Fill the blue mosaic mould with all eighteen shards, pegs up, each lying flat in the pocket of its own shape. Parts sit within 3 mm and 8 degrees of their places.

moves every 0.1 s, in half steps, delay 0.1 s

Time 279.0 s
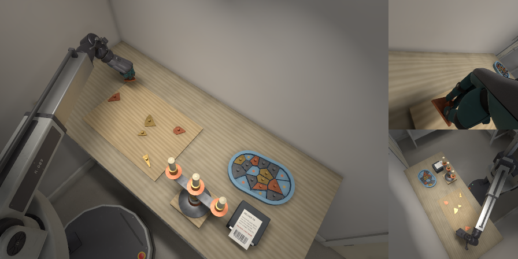C561 R419721453500600500599500487006t516538622i524561623m506556623r492530572l483531565e390667428

R561412507500480500500
R559412502500480500500
R559412500502480501500
R558412497502478501500
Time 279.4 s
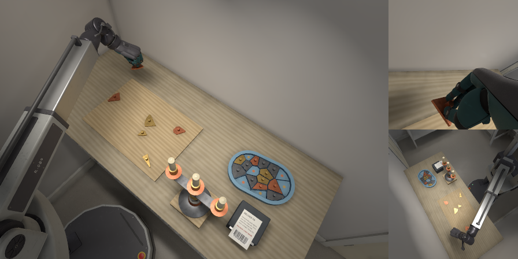C561 R433699456500600499600500505006t516538622i524561623m506556623r492530572l483531565e402649426

R560410493501478498500
R559410489501478498500
R558410485500476500500
R559412483500474500500
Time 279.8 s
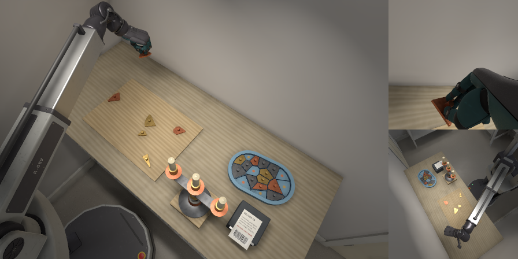C561 R446679455500600500598500521006t516538622i524561623m506556623r492530572l483531565e414632421

R562416480501474498500
R566420475503470499500
R568428471502468501500
R569452471500466500500
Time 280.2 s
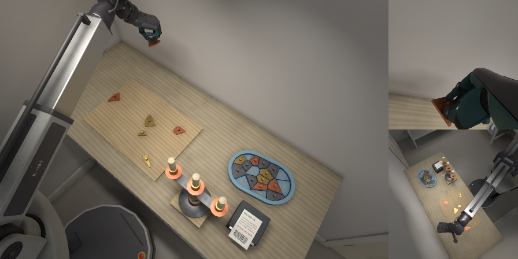C561 R459661451500600500591500542006t516538622i524561623m506556623r492530572l483531565e427616413

R571476474500466500500
R569490473500466500500
R562496473500468500500
R545500480502476501500
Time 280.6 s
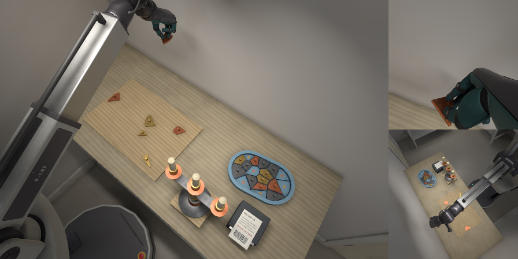C561 R474654445500600499577501564006t516538622i524561623m506556623r492530572l483531565e445610403

R528500487503486499500
R513500492500494500500
hold
hold
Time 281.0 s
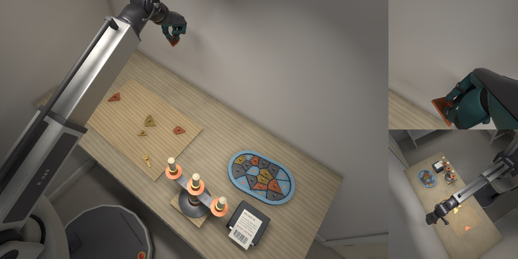C561 R481654442500600500568500573006t516538622i524561623m506556623r492530572l483531565e453610399

hold
B500498500
B502491500
B503482500
R508498494502500501500 B505473500
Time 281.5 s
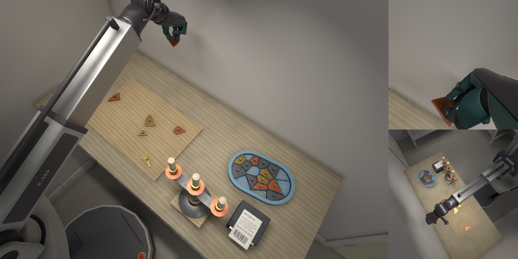C561 R481654442500600500568501573006t516538622i524561623m506556623r492530572l483531565e454610397

R504498495 B507464500
B508457500
B509450500
B510444500
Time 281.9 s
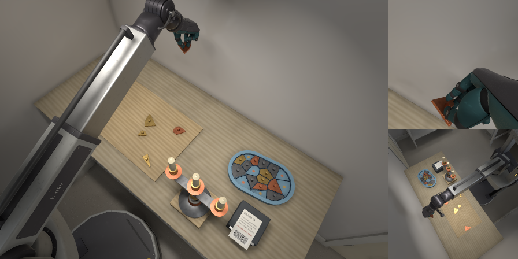C561 R494653431500600500568500573006t516538622i524561623m506556623r492530572l483531565e467610387

Rt500504499i499499500 B511438500
B512436500
B512434500
B512433499
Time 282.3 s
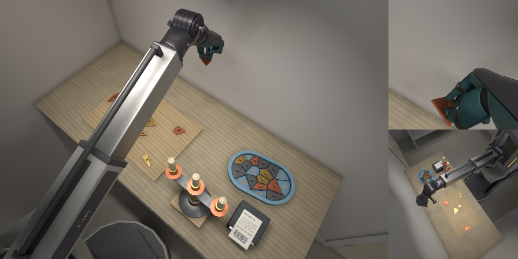C561 R516653414500600500568500573005t516538622i523561623m506556623r492530572l483531565e488610370

B511435499
B511437500
B511441500
B510447500
